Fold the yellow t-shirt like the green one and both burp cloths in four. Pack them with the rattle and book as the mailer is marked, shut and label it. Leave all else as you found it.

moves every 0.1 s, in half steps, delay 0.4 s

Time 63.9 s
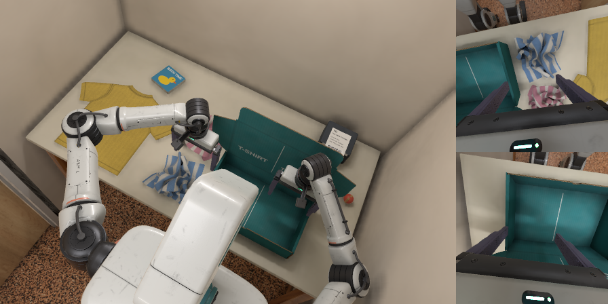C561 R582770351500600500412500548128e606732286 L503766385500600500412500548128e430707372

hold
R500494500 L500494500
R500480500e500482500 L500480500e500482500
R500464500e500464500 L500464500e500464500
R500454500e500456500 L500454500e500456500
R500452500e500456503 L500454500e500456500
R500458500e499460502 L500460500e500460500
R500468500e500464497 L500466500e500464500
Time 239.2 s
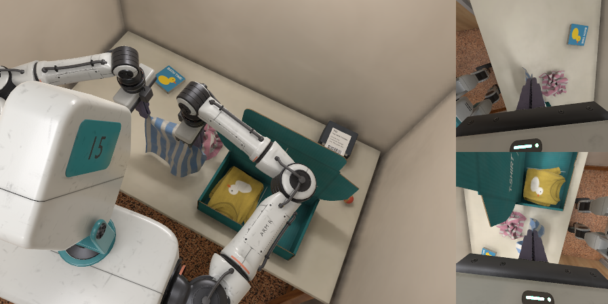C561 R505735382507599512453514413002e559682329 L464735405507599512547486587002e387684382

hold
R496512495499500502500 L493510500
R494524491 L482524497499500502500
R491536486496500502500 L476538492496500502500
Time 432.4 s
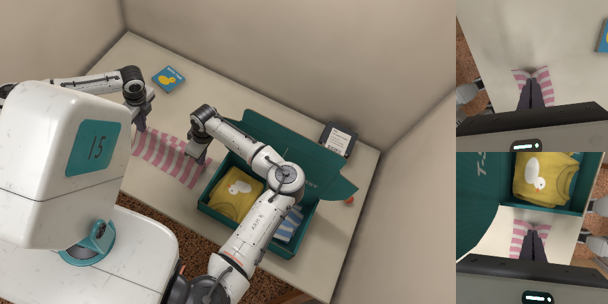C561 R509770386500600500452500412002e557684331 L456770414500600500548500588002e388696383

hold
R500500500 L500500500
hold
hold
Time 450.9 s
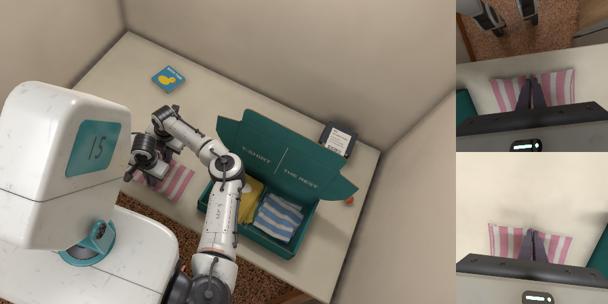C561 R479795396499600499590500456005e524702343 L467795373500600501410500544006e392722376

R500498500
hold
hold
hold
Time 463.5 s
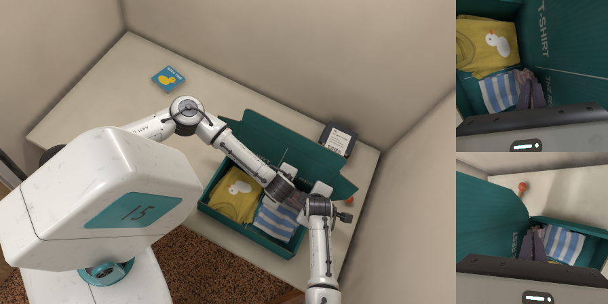C561 R597764352523587544459550424003e566689251 L574764365524587543542450576006e496694378

R483522470499500502500 L483524470
R483528470496500502500 L483530470499500502500e504510491
R483536470 L483534470
R485538469497500500500 L484536471496500502500
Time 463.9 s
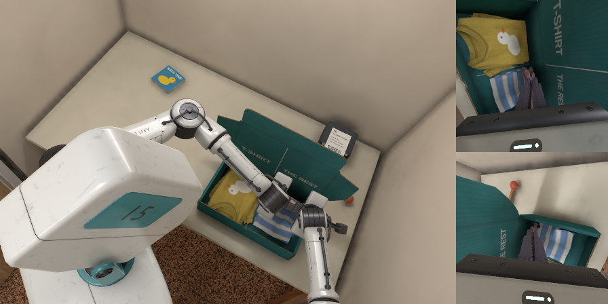C561 R593767345523587543458549423003e568689244 L570767357524587542542451577006e497696377

R486538472 L486538472
R486540475496500502500 L486540475496500502500
R488542476495500504500 L486542475496500502500
R488538479496500502500 L488538479496500502500
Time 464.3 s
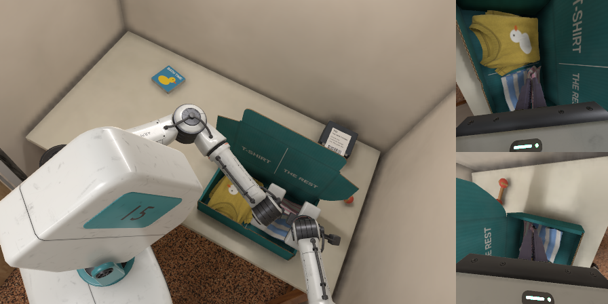C561 R589775337522588542458547422003e569691238 L565775350523588541542453577006e498700374

R490530483497500500500 L490532483496500502500
R494522488 L493522490496500502500
R498514493499500502500 L496514495
R498508496 L500506497
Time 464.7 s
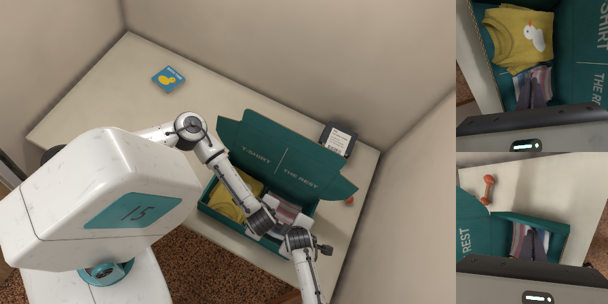C561 R586784331520590539457544421003e569694236 L562784344522590538543456579006e498706371

hold
R500500500
hold
hold
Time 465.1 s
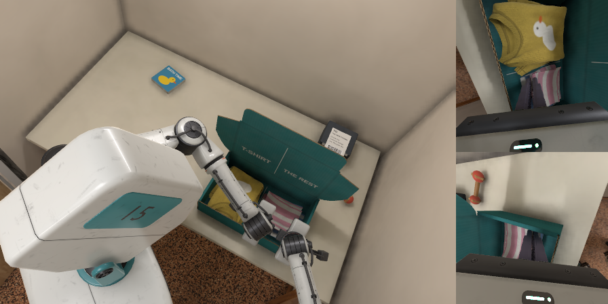C561 R585788329520590538457543421003e569696235 L561788342521591537543458580006e498707371

hold
R500500500497500500510 L500500500500500500503
R500500500497500500515 L500500500499500502512
R500500500499500502500
R500498500499500502519 L500498500497500500516
R500496500 L500496500
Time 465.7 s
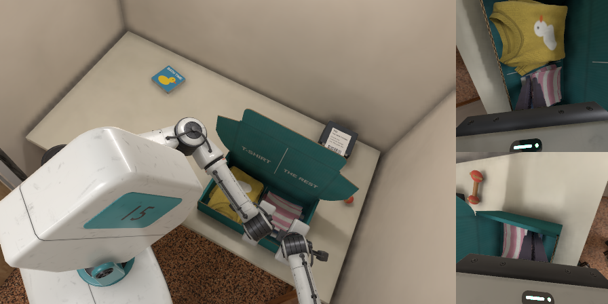C561 R584788329519591537457542420003e569696236 L561788342521591537543458580006e498708371

R498494499497500500500 L498494499499500502500
R498488493 L496488495499500502500
R496482492499500502500 L494482491497500500500
R495488494
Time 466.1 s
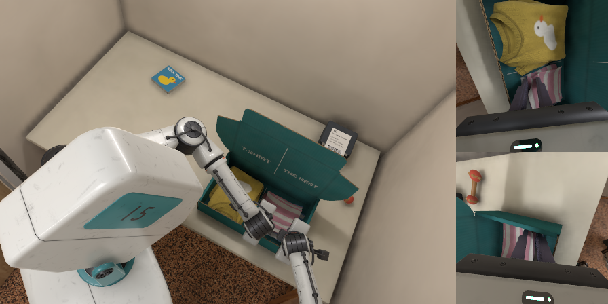C561 R584788329519591536456541420022e569696236 L561788342521591535544459580022e498707371

R497496498 L500496497
Re500492503
Le505490496
hold
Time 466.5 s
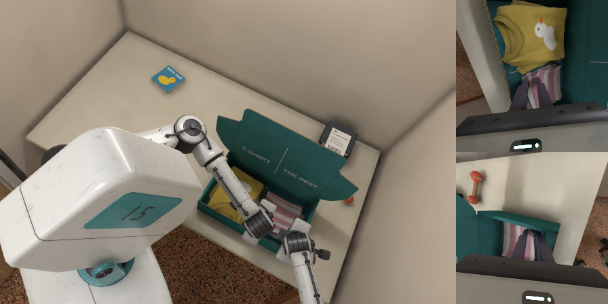C561 R584785328518592535456539419022e569694235 L560785340520592534544461581022e498706372

hold
hold
hold
R498484496497500500500 L497482498498500503500
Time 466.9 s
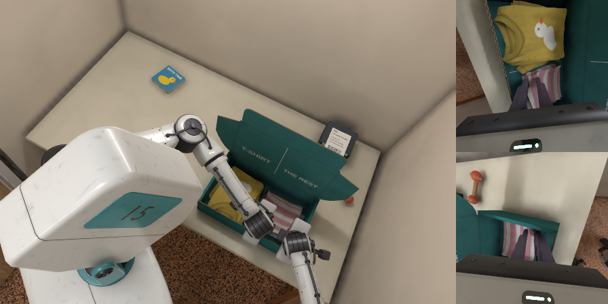C561 R584785328518592535456539419022e569693235 L561785340520592534544461581022e498705372

R496466492494502501500 L491466496496500505508
R494454491493506502500 L483460503495500504500
R494450491492508504500 L474466515492500504519
R495450494491512506500 L462474534491500506500
R494454495491514506504 L452480552490500507510
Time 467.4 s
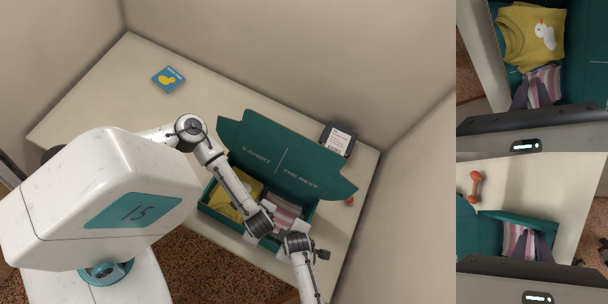C561 R583782327518592534456538419022e569690235 L560782340519593533544462581022e498703373

R491460496491516506500 L449488559490500507500
R488464493491518506500 L449496562491500506507
R479466485494522505500 L455504564492500504500
R469468475494526505504e497470498 L460510568494500505508
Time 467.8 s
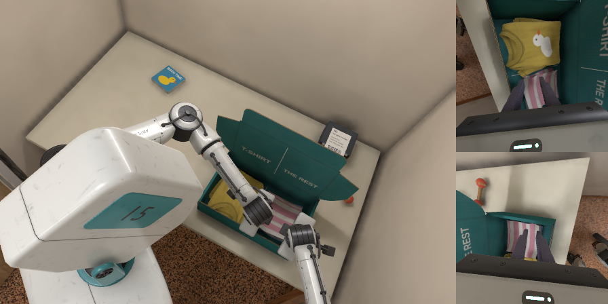C561 R582771325517595527449532420022e569684236 L553775345515595527546469583050e491700384

R459470465492526507500e497468490 L463514564494500505500
R454474458491526508500e498474486 L465516561494500505504
R454478458494528508500e498478486 L469516549495498504500
R457482461494528508505 L471516536496498502500
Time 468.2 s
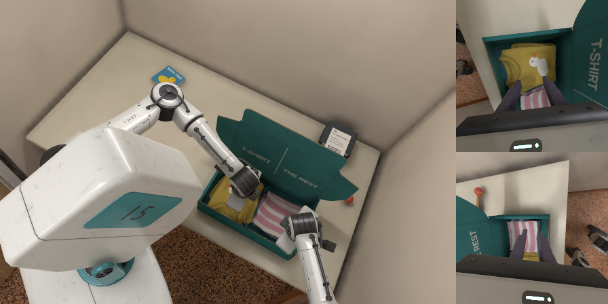C561 R579764323517597520438526426026e568681237 L544774357512597521547476585058e480700394

R460486460494530508500 L474516525499500502500
R463490463495528506500 L479514519
R471492469496522505500 L486510512
R479494477498516503500 L491508506
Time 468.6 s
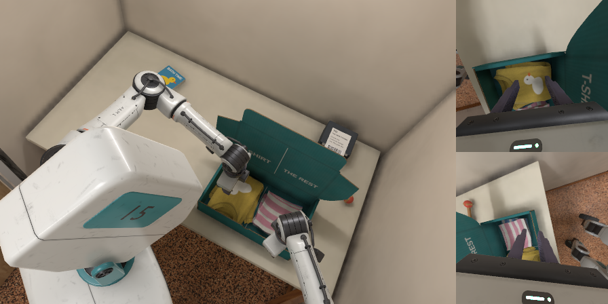C561 R569758315515598512422519440030e568674234 L536778371509598516547482586070e468700401

R490498490498510503500 L495504504
R497500498
hold
hold
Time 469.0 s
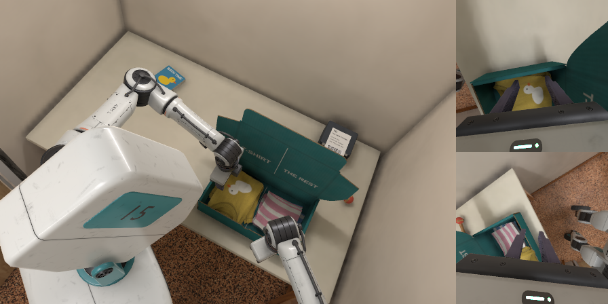C561 R561756307512599506411514457035e568672231 L531781375509598515547482586070e462701404

L492500504
L480500510
L468502516
L459500522
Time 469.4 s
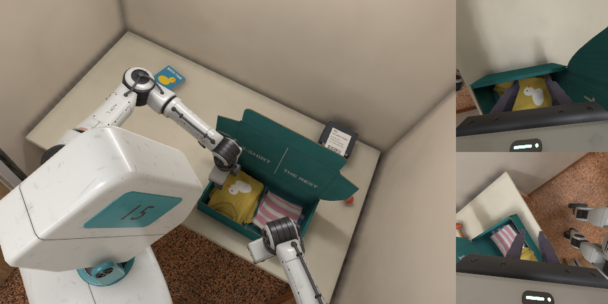C561 R560755305511599505409512461035e568672231 L530781376508598515547482586070e462701404

L455500524e453486517
L457500525
L457500525
L455500524
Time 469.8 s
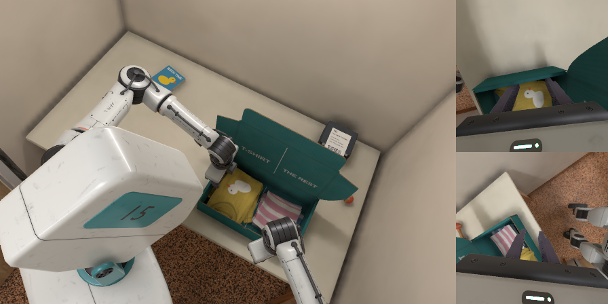C561 R560755305511599505409512461035e568672231 L525781378509598516547482586070e455701407

L455502524
L455500524
L457500525
L457500525
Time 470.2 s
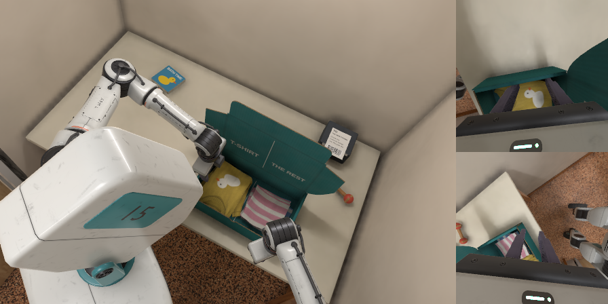C561 R560755305511599505409512461035e568672230 L517781383509598515547482586070e447699409

L456500522
L456502522
L455502524
L457500525
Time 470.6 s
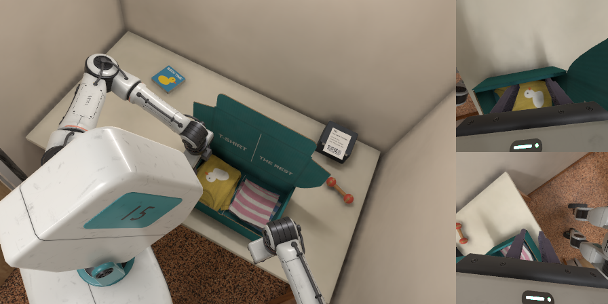C561 R560755305511599505409512461035e568672230 L507781388509598515547482586070e435698410

L458500524
L455500524
L455500524
L457500525
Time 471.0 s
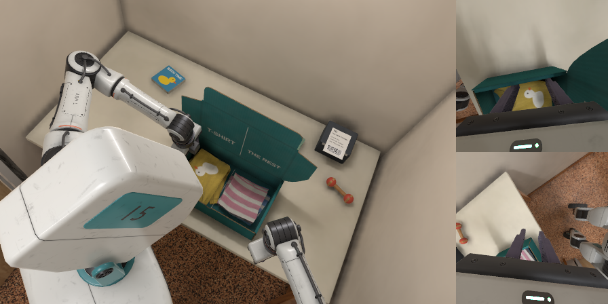C561 R560755305511599505409512461035e568672230 L497781394509598515547482586070e424696410

L457500525
L459500522
L465500517
L475500514
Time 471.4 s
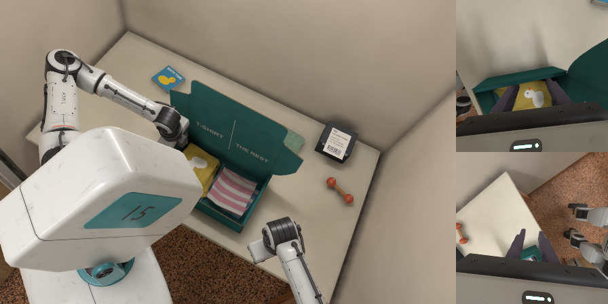C561 R560755305511599505409512461035e568672230 L488781399509598515547482586070e412694408

L487500508
hold
hold
hold
